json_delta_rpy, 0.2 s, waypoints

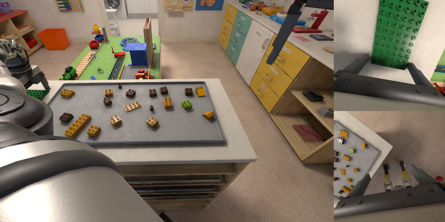R 404 8 317, 0 0 -100, 0 -100 0, 110. L 118 807 14, -7 8 -99, 79 61 0, 110. Base. Head 40 46. Camera 102 52 430, 53 45 -72, 64 -76 0

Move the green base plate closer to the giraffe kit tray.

{"left": {"position": {"x": 0.0, "y": -0.2, "z": 0.0}, "rotation": {"roll": 0.4, "pitch": 0.3, "yaw": 0.0}, "grip": 0.64}, "base": {"forward": 0.0, "left": 0.1, "turn_left": 0.0}, "head": {"pan": -0.1, "tilt": 0.0}}
